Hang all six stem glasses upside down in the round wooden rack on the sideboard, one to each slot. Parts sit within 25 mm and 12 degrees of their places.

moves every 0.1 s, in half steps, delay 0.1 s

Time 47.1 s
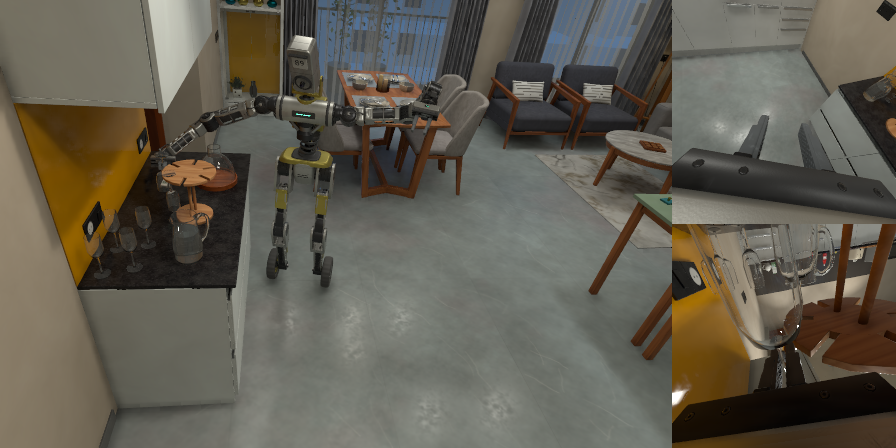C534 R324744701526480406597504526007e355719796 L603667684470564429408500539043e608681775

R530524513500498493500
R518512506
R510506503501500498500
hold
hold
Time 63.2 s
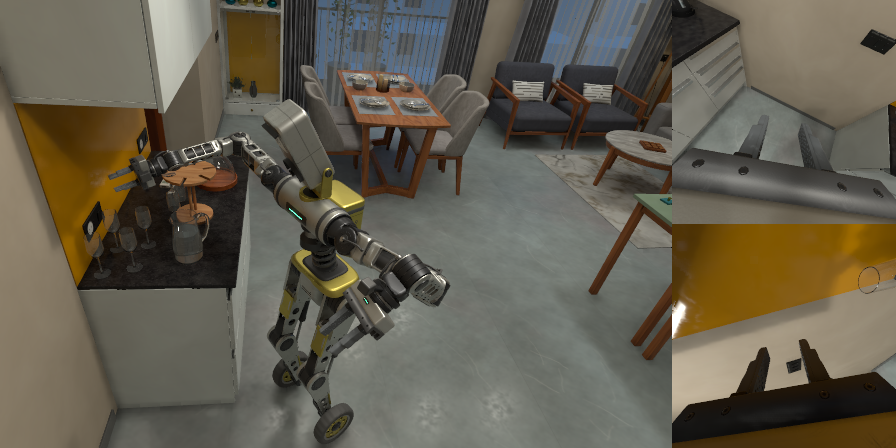C534 R322696584421517441514598510042e418687664 L509667397429564470461500592043e576681459

R521506509504498501500
R538514516509498502500
R542514517517496501500
R540514511523492500500
R531518499530490500500
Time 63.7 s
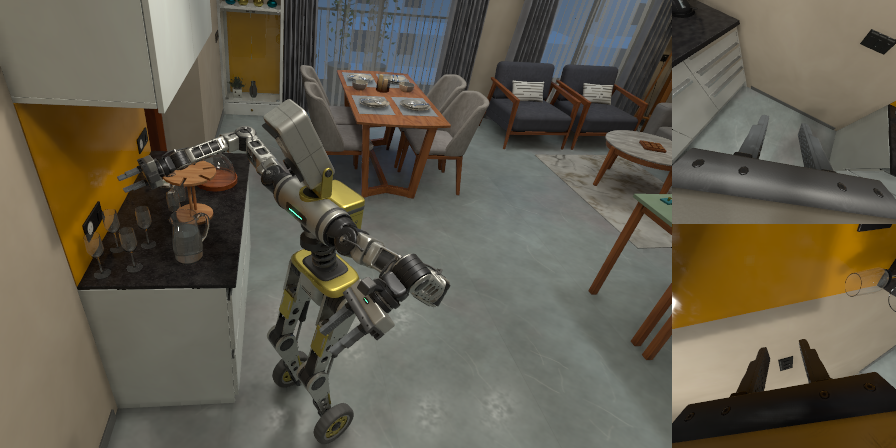C534 R330699587423524441513597522042e425679668 L509667398429564470461500592043e576681459

R523518490536490502500
R516522482538488504500
R514528475538488504500
R512538469538488504500
R510544465536490505500
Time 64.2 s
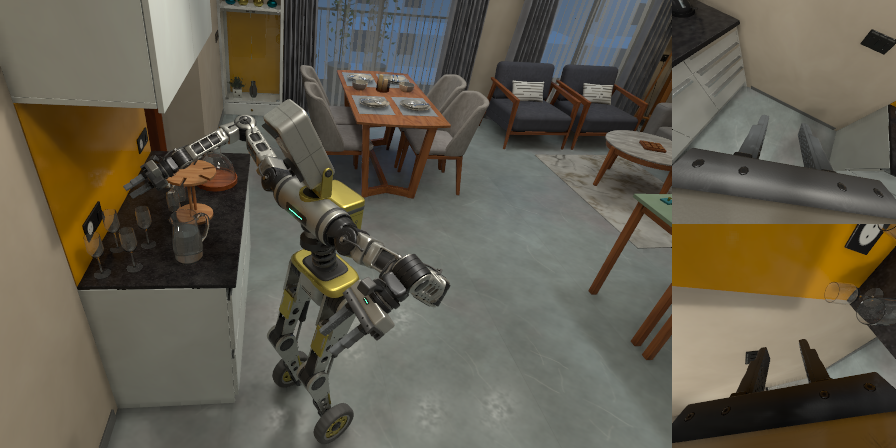C534 R334706582428541444506584554042e423668663 L509667397429564470461500592043e576681459

R509554462535492510500
R512560461535492514500
R515566464533496516500
R517572468533500520500
R519576472530504523500e477660480
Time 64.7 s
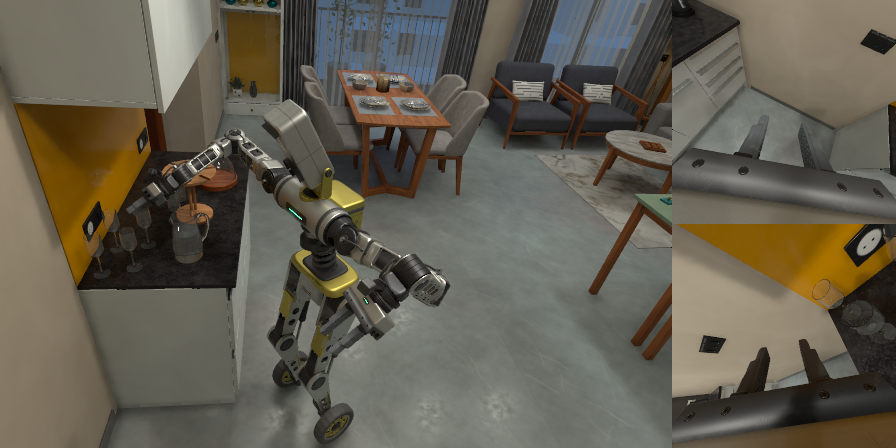C534 R338722572425548455493563578042e413692660 L509667397429564470461500592043e576681459

R520578475528506526500e489642469
R520578475526510525500
R519582482525514524500
R515578487525520524500
R512578491523524520500
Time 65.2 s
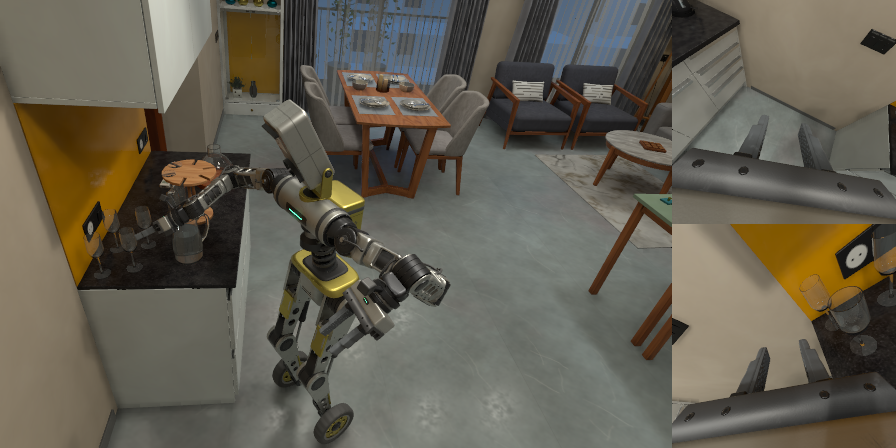C534 R343744567411538475491540591042e413725650 L509667398429564470461500592043e576681459

R507572498521528516500
R502568504520532513500
R498562509518534509500
R495556514516534505500
R489548517515534504500
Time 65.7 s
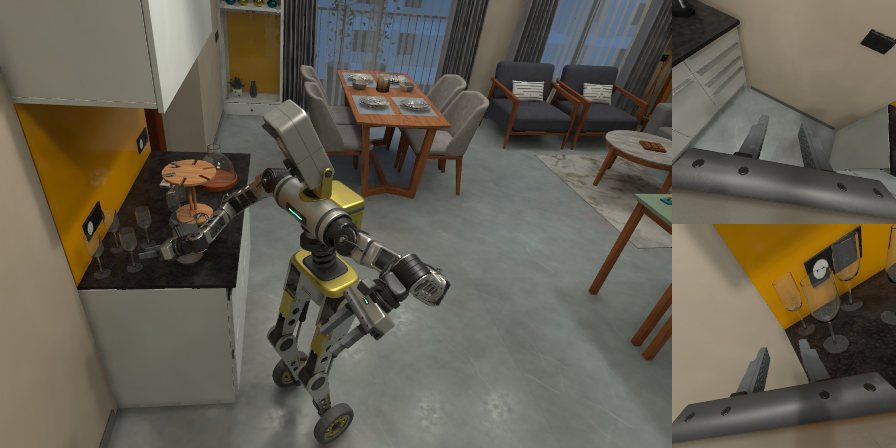C534 R343761568405530508515524596042e416744633 L509667397429564470461500592043e576681459

R488544519513536500500
R486538522512536497500
R485534523515536494500
R481530528513536493500
R478528529512536491500
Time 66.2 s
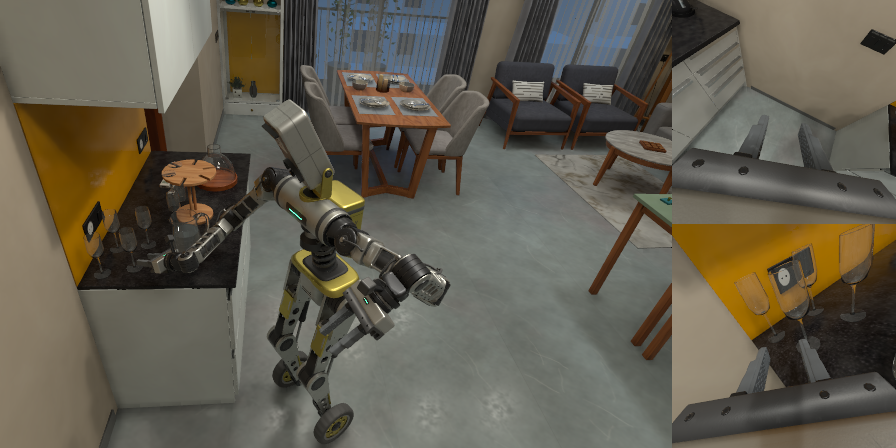C534 R339771574414530542547511588042e416750616 L509667397429564470461500592043e576681459

R474526530510532490500
R472522529510528490500
R474518528506520492500
R477516520504512495500
R485510513501506498500
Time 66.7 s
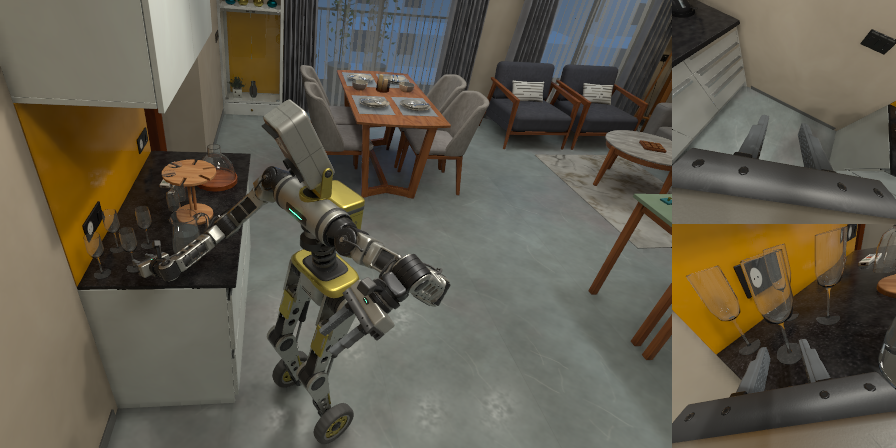C534 R332777581428531562565500576042e413748605 L509667397429564470461500592043e576681459

R492506507
hold
R497500500
hold
hold
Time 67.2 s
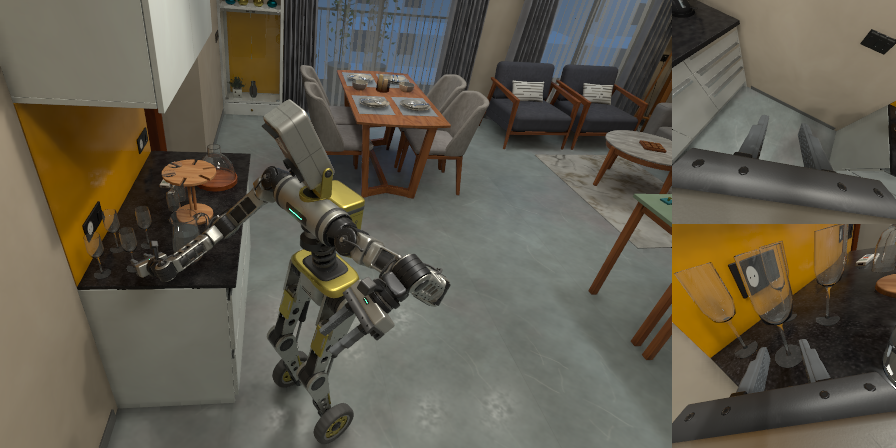C534 R331778582429531563566500575042e412748605 L509667397429564470461500592043e576681459

R483504512
R466510527
R456516537
R458518535500500497500
R462516534
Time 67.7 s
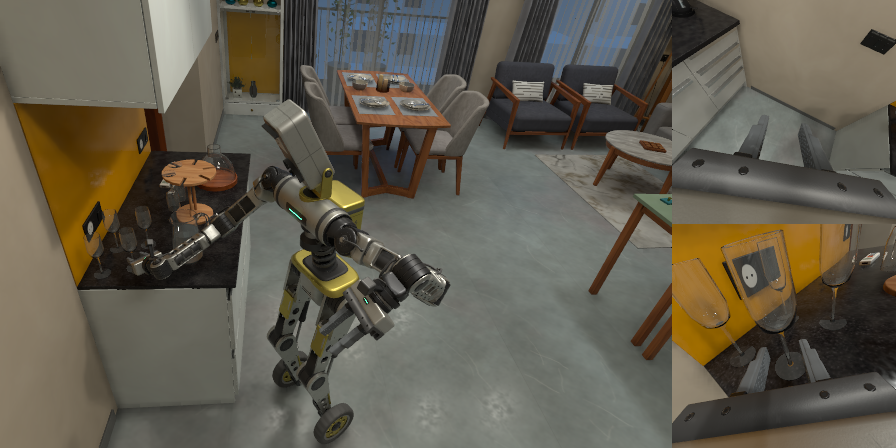C534 R323781588429532563566500575042e410746605 L509667398429564470461500592043e576681459

R467514530500500500500
R476512522
R485506513
R492504507
hold
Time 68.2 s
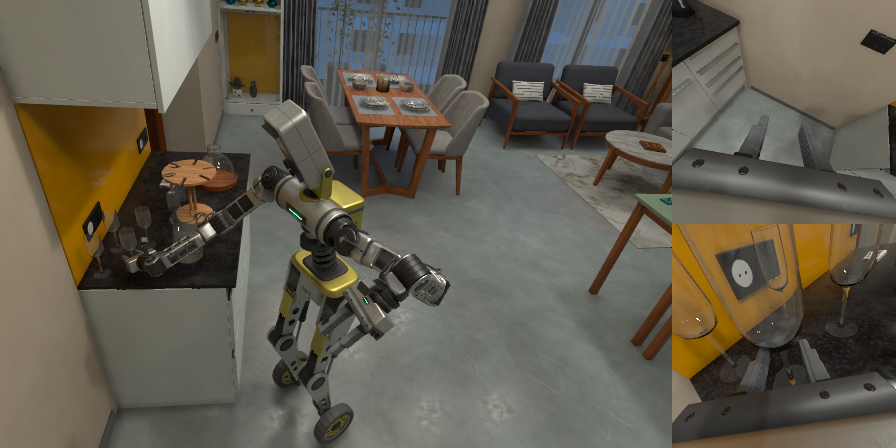C534 R317783594429532563566500575042e408744604 L509667397429564470461500592043e576681459

hold
R501500498500500500460
R503500500500500500460
R500500500500500500460
R500500500500500500488
R500500500
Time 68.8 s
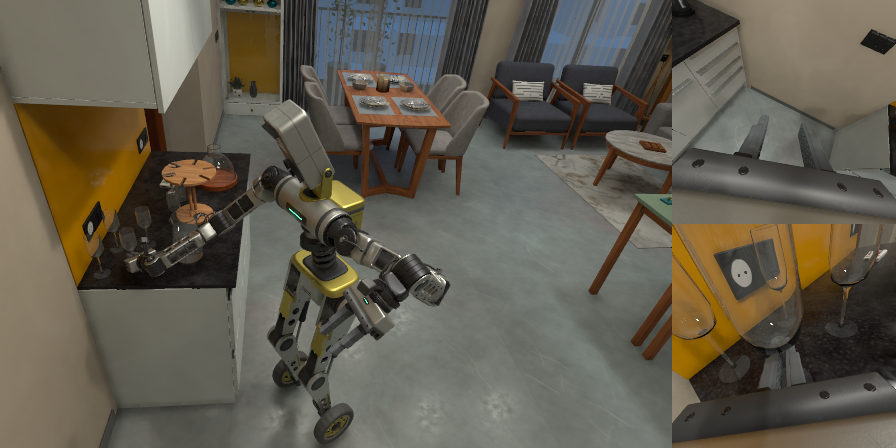C534 R317783594429532563566500575007e408744604 L509667397429564470461500592043e576681459

hold
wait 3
R502482497499500502500
R507464490496500502500
R520450477487500507500
R534444463479502514500
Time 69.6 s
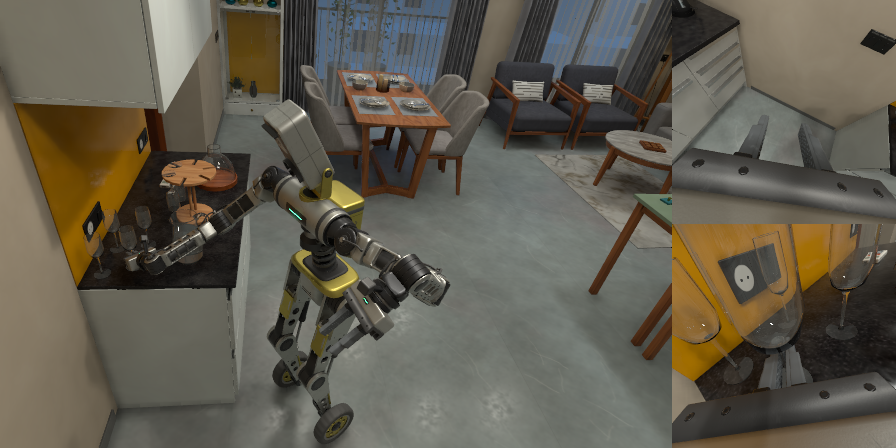C534 R318779592429533562566502575007e409745607 L509667398429564470461500592043e576681459

R543440457473502519500
R545438459471500521500
R543438467470500522500
R538436476470500522500
R534436488469498524500
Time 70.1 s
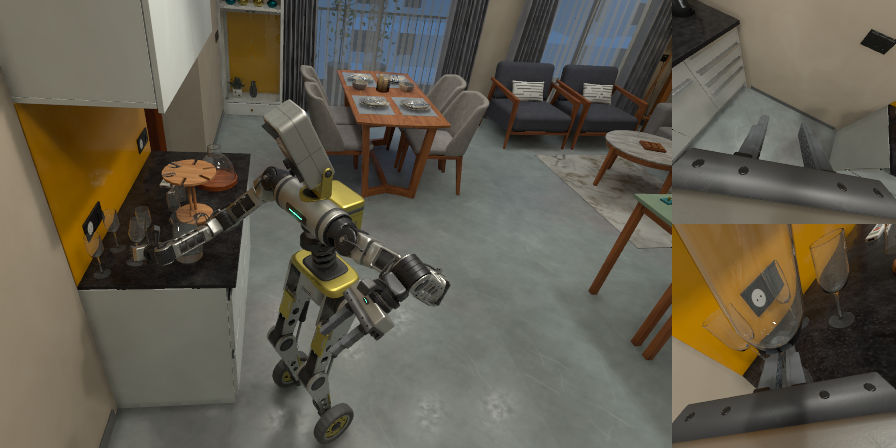C534 R330762582423535553563533570007e412747614 L509667397429564470461500592043e576681459

R532434502469498524500
R528432516470498522500
R523430525470496522500
R521430539472496524500
R519430547472496524500
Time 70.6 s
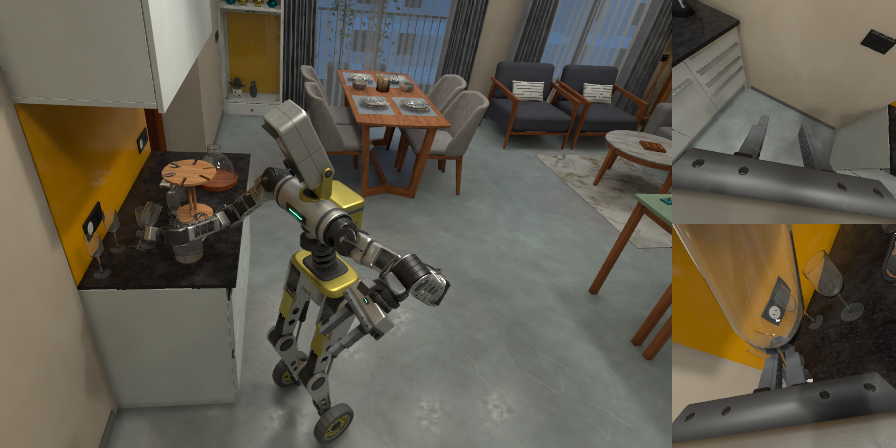C534 R337744585414531541551564558007e416747627 L509667397429564470461500592043e576681459

R519432557472494524500
R520434566472494524500
R521436574472494526500
R522440580472494526500e562476583
R527444584473494525500e581486575
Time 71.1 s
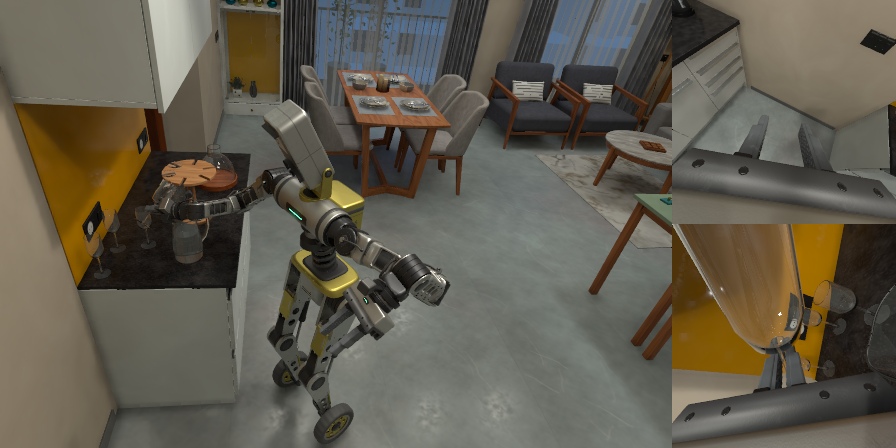C534 R343727602406520528530587539007e427741649 L509667397429564471462500592043e576681459

R530448589475494526500
R533454591475494529500
R537458596475494529500
R540462599476494527500
R541466597478494529500
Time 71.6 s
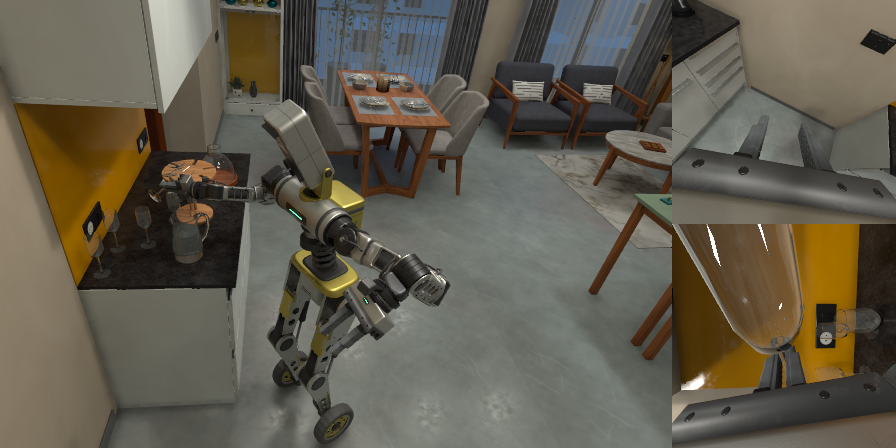C534 R351715626402503519506598518007e458742660 L509667398429564470461500592043e576681459

R543472599478494529500
R544478597476492527500
R546482598478492526500
R546484598478492526500
R546488598476490525500
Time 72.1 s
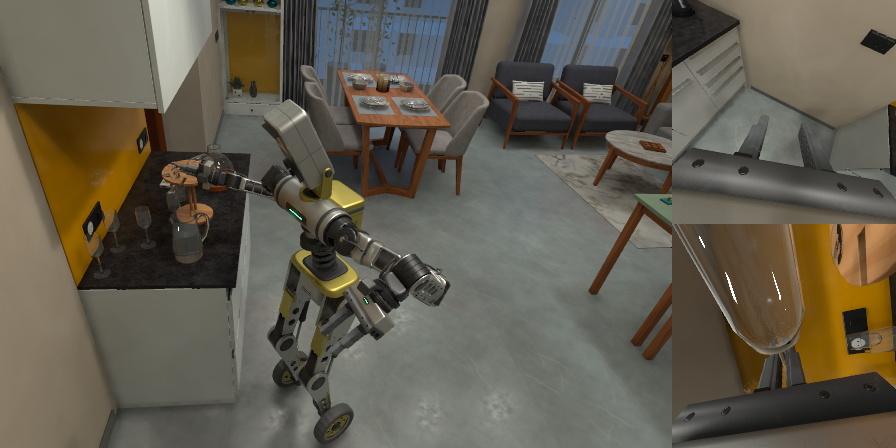C534 R363709652402483513482598496007e485743655 L509667397429564470461500592043e576681459

R544492597476490525500
R544498597476490522500
R543502599474492520500
R540508599473492519500
R536512601471492518500
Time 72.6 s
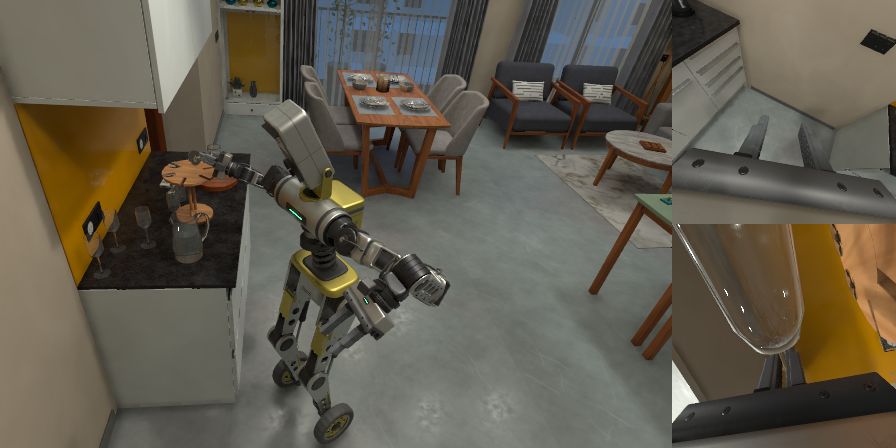C534 R374708679407466511464589471007e493741652 L509667397429564470461500592043e576681459

R533518601468492516500
R527522599466492514500
R521528594466492512500
R514532589465492509500
R506536580464492508500
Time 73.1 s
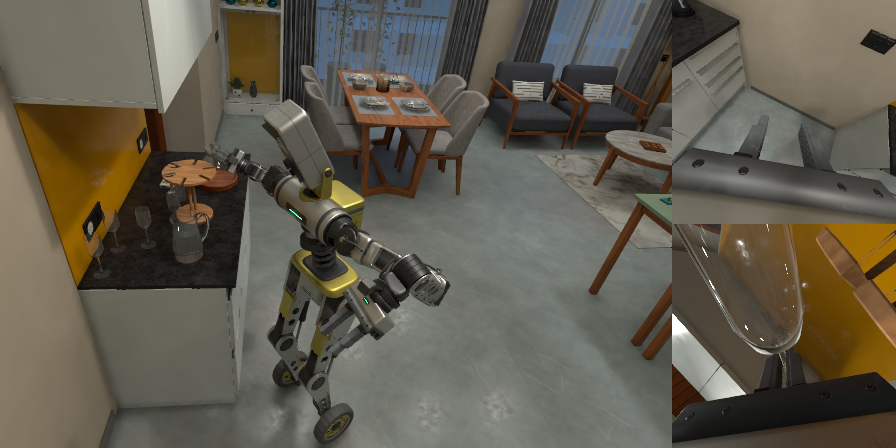C534 R382714705410458516457570443007e490737657 L509667398429564470461500592043e576681459

R497540573464492508500
R488542564464492505500
R483544555464492505500
R476546544464490505500
R468548536465488503500
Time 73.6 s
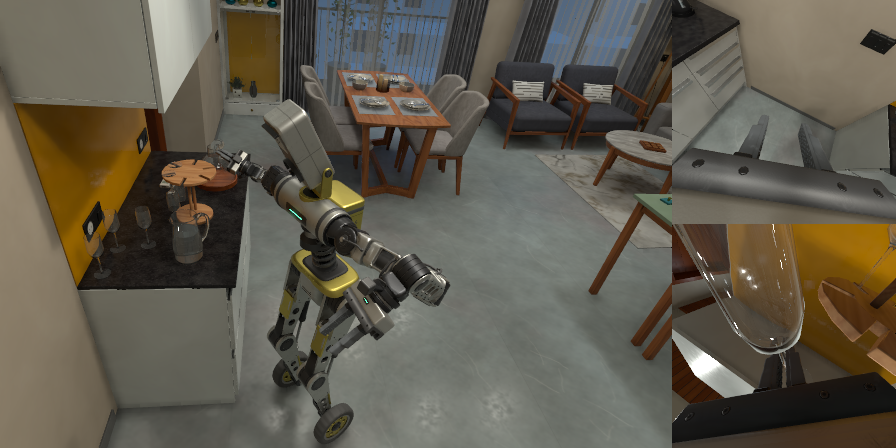C534 R379725723411460522460544420007e480734664 L509667398429564470461500592043e576681459

R461546528465488503500
R453548522463490502500
R440552512463490502500
R431552505466488502500
R426548494472490501500
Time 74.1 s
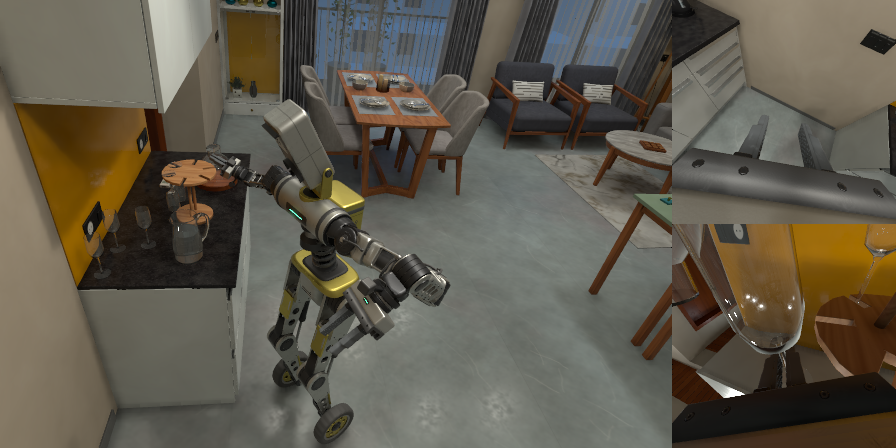C534 R367739729410465525469514406007e462734666 L509667398429564470461500592043e576681459

R429540488477492500500
R443528486486496499500
R461514488
R479508491498500499500
R491504495
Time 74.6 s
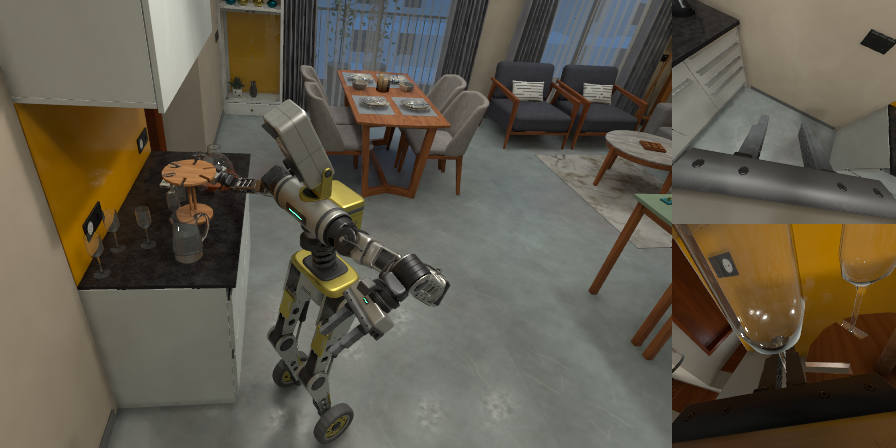C534 R352746726409468525473500404007e448735664 L509667397429564470461500592043e576681459

R496500499
hold
hold
hold
R499500494
R497500488
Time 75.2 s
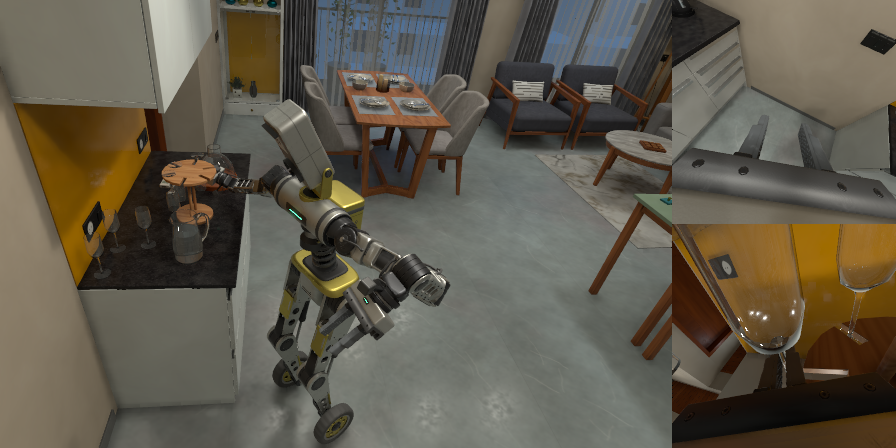C534 R351747725408469525473500404007e447735664 L509667398429564470461500592043e576681459

R497500480
R498500473
R500502470
R500502467
R500502470
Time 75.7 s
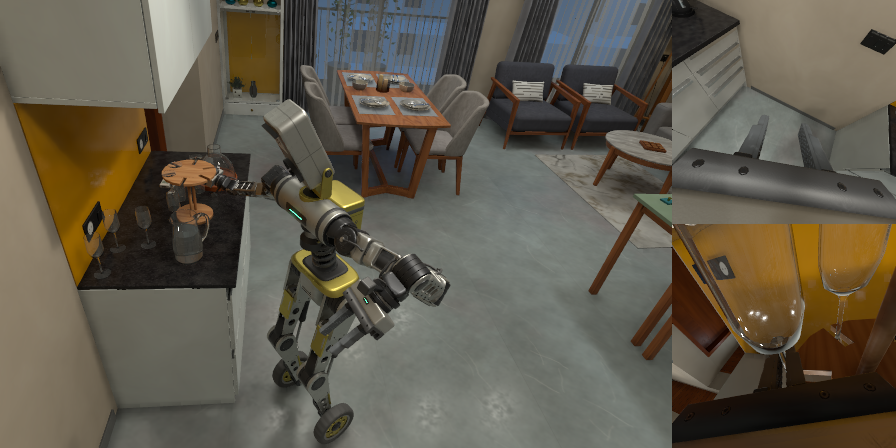C534 R350747719409469526473500404007e454739662 L509667398429564470461500592043e576681459

R500504474
R499506482
R499508489
R499508494
R501506498500500500521
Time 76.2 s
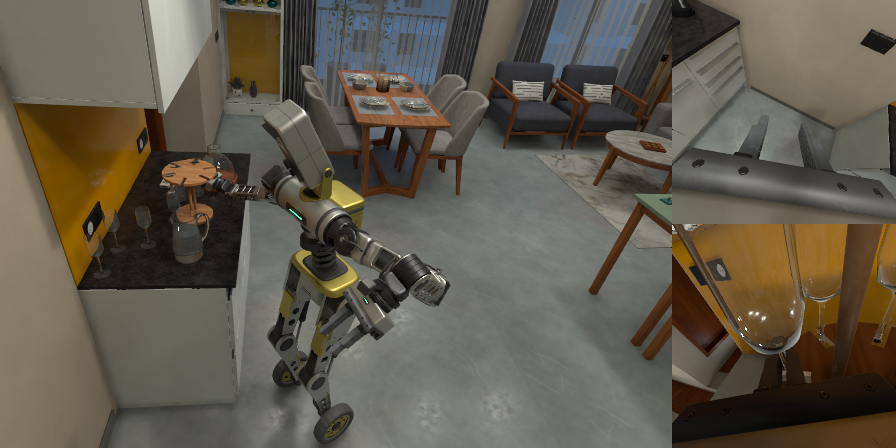C534 R350749714409469525473500404007e456742660 L509667397429564470461500592043e576681459

R500504500
hold
hold
hold
hold
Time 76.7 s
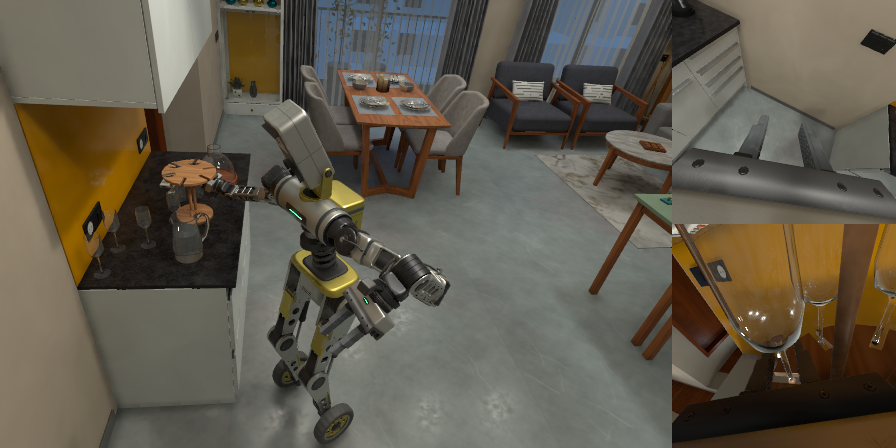C534 R350749714409469525473500404028e455742660 L509667397429564470461500592043e576681459

hold
R512504497
R525508494
R537512491
R544514486
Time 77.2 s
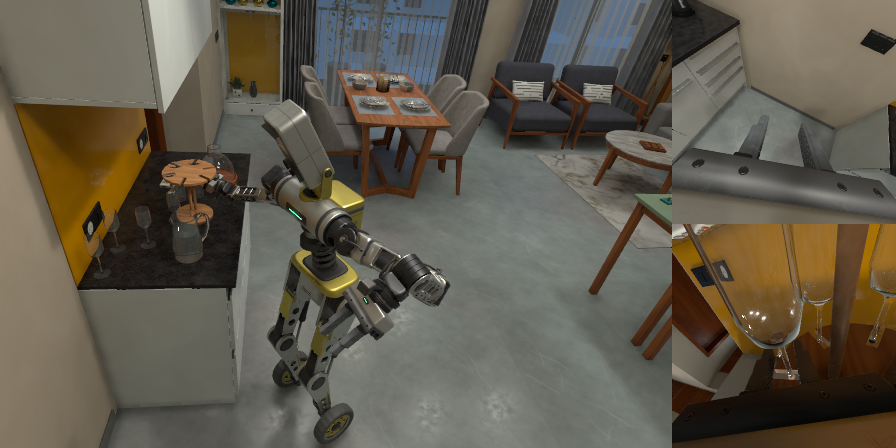C534 R354750713409469525473500404028e460743659 L509667397429564470461500592043e576681459

R549516482500498500500
R551512476500494500500
R548504454500484500500
R545498429500474503514
R536494407500466503500
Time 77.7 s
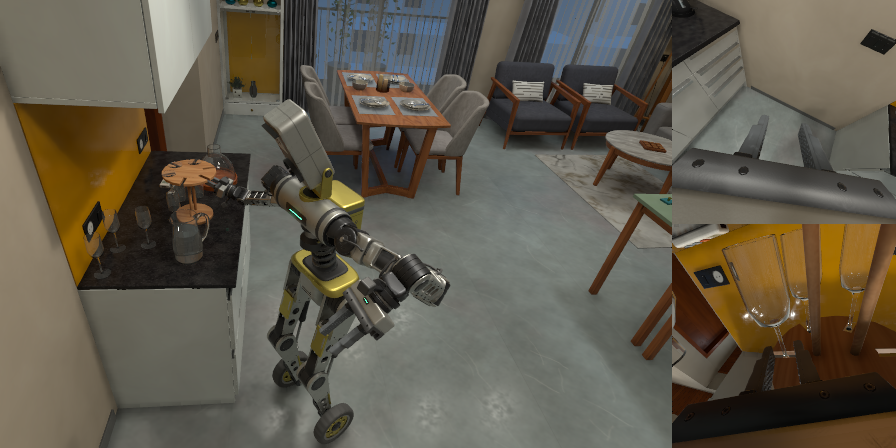C534 R367753705407469518481500402028e475743658 L509667398429564470461500592043e576681459

R525498396500462503500
R505504388502462501500
R485510388504462498500
R463516391506464492500
R447520399507466485500
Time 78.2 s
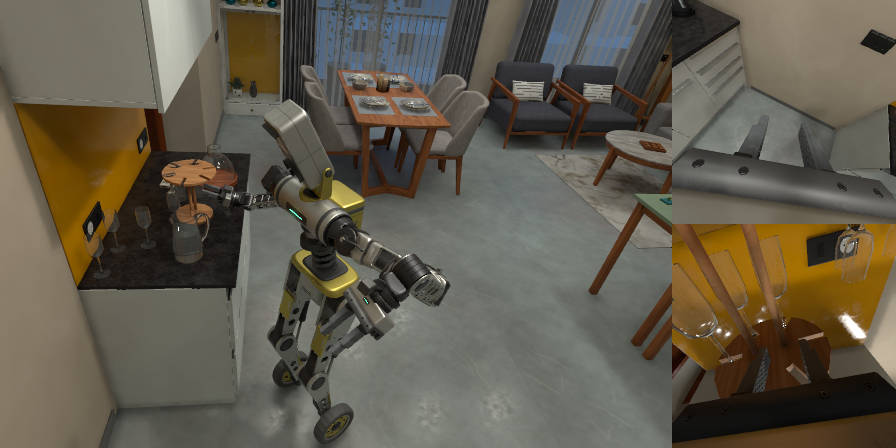C534 R369754677406469487514501401042e480739660 L509667397429564470461500592043e576681459

R436526410507468480500
R431530422508472476500
R431534429509476472500
R434538434510478467500
R440542441511482466500
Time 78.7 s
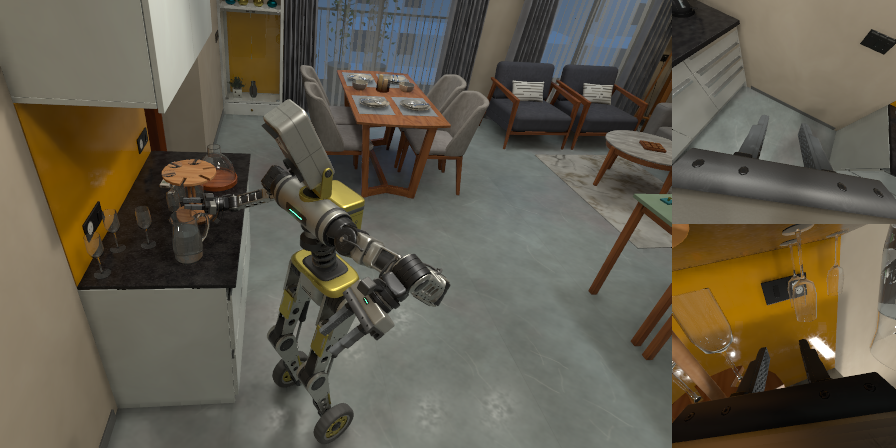C534 R352762654409490461539502408042e463733667 L509667397429564470461500592043e576681459

R445544447512486464500
R451544449514492465500
R457544454516496467500
R463538459516500467500
R470530464515504471500
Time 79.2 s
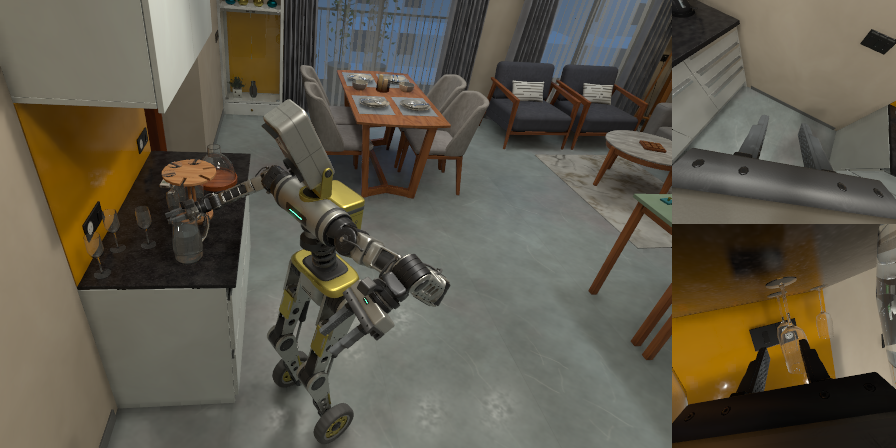C534 R338773640415524453548500412042e446723671 L509667397429564470461500592043e576681459

R479518471511504479500
R487506480508504486500
R494500488
R496498495502500497500
R497498498
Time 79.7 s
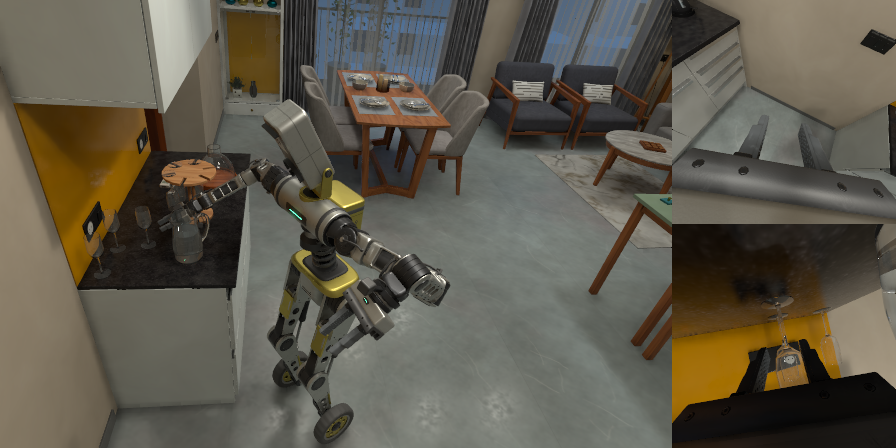C534 R334776635418539459545500411042e440718671 L509667397429564470461500592043e576681459

hold
hold
hold
R482508491
R462516484
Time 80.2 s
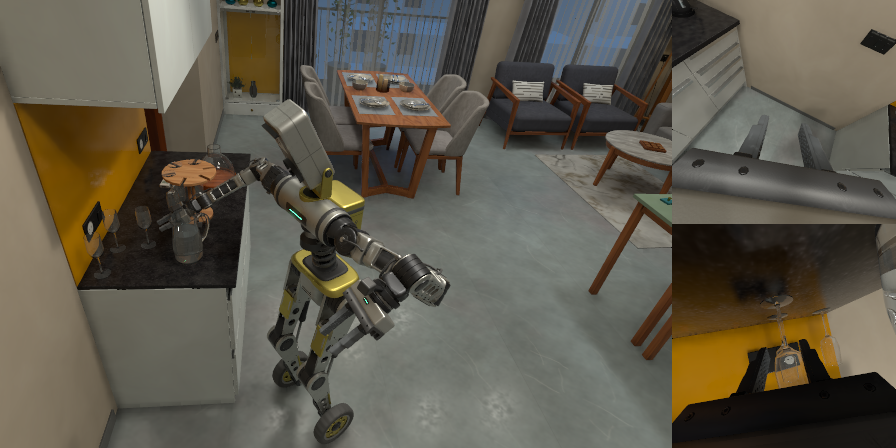C534 R333777634418540458545500411042e438718670 L509667398429564470461500592043e576681459

R450520479
R451522478
R456520479
R462518481
R470514487
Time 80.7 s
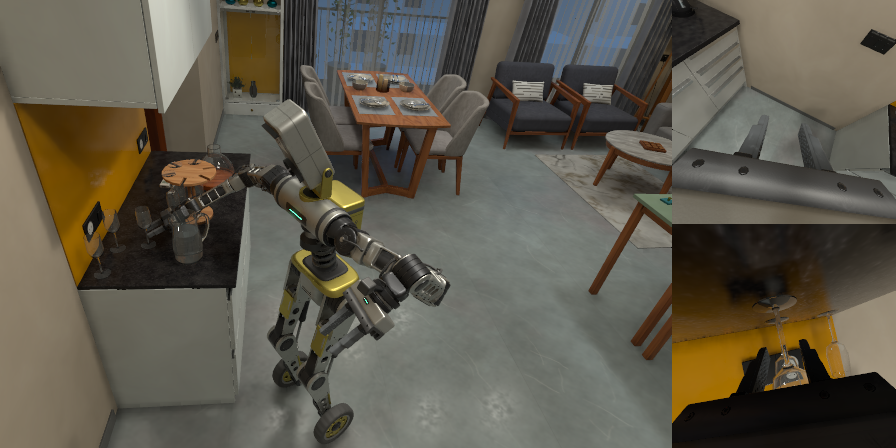C534 R321782628418540458545500411042e426723662 L509667397429564470461500592043e576681459

R482508491
R492504497
R498502499
hold
R500500500500500500460
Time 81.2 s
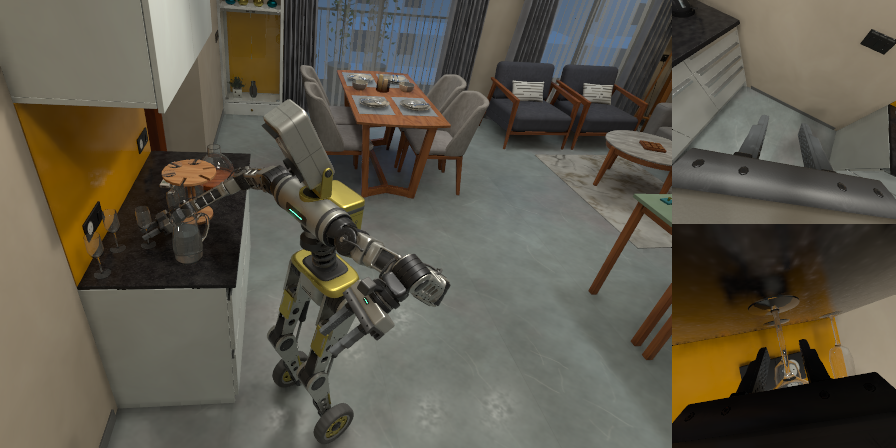C534 R318783627418540458545500411042e424724660 L509667397429564470461500592043e576681459

R500500500500500500460
R500500500500500500469
hold
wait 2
R500484500497502500500
R502468501494502498500
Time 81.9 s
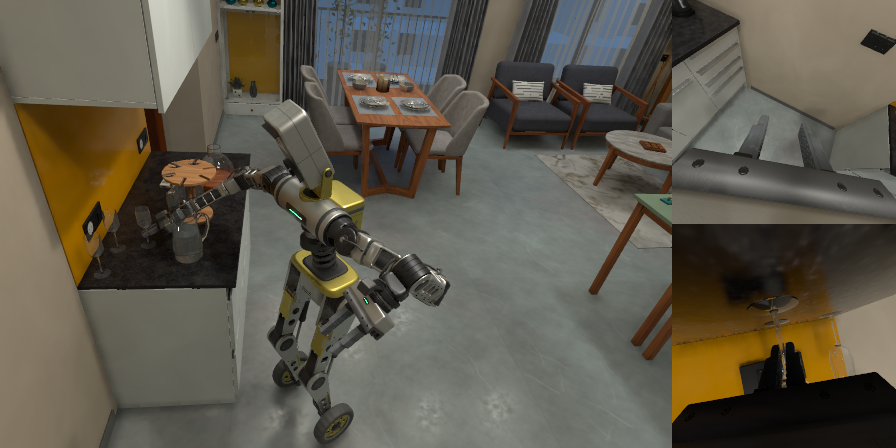C534 R318783627418540458545500411007e424724660 L509667397429564470461500592043e576681459

R503464502485504496500
R506474505475506496500
R511482509468508496500
R517486511465510493500
R522488514464510495500
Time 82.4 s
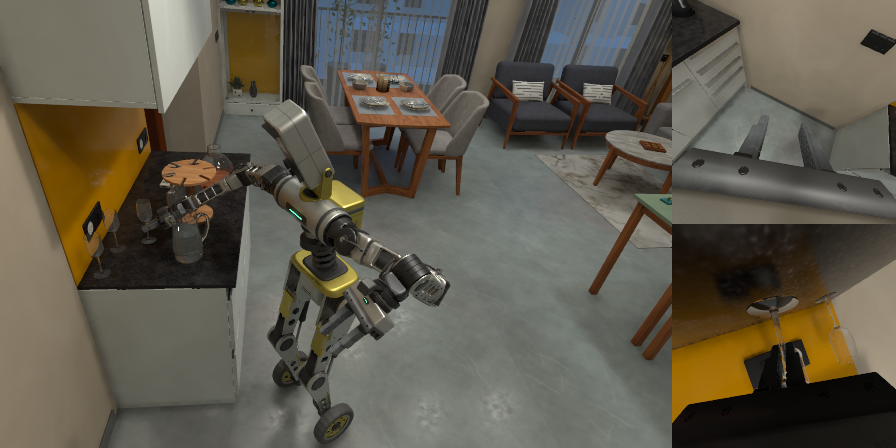C534 R320776628417535456540480410007e427720664 L509667398429564470461500592043e576681459

R528492516462508496500
R540498523463506499500
R554498529463506502500
R570500536464504505500
R583500543463504509500
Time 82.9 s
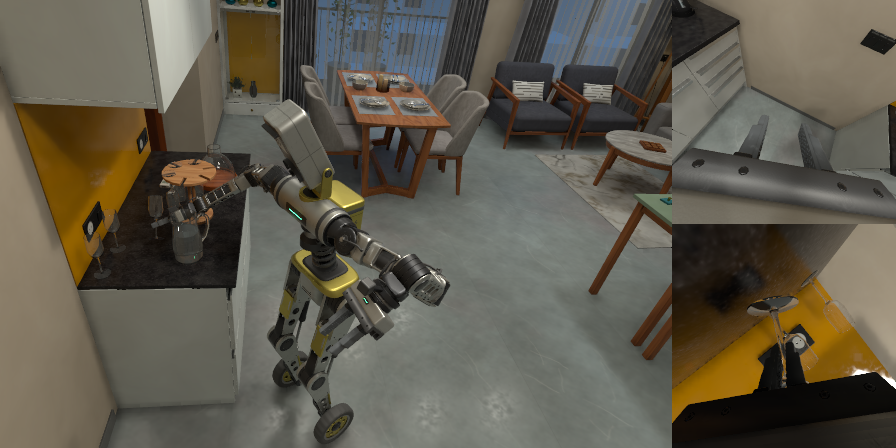C534 R331775634415520452533450420007e439724668 L509667397429564470461500592043e576681459

R587494541465504513500
R582484538465504516500
R571474529465504516500
R560470524465506516500
R549464518467506517500
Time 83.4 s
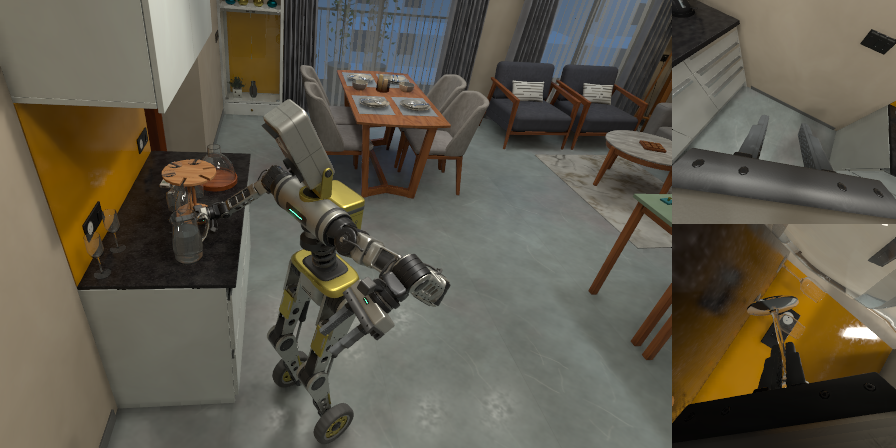C534 R352771644412494453538430439007e457729669 L509667398429564470461500592043e576681459

R542462517467506517500
R535460514466506514500
R531462512465504513500
R527462511465502513500
R523464510463502512500
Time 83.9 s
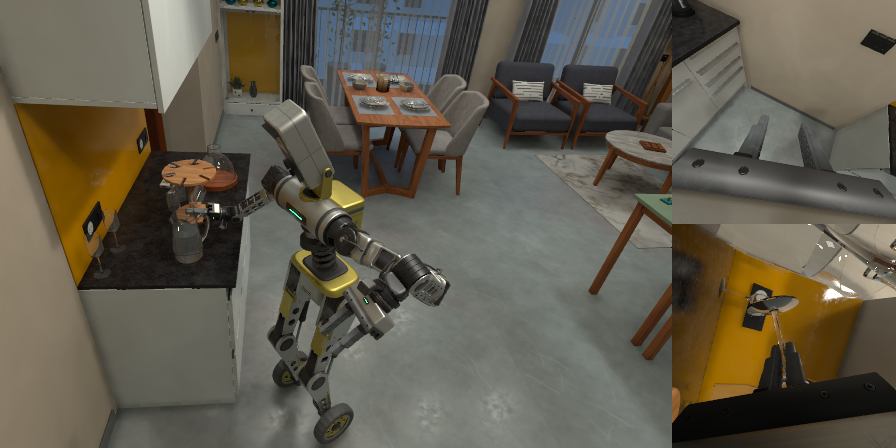C534 R362761649412469463545420461007e467733667 L509667397429564470461500592043e576681459

R517466508463500509500
R512470507462498506500e508504496
R508474506464496505500
R505476506463494502500
R501480506463494499500
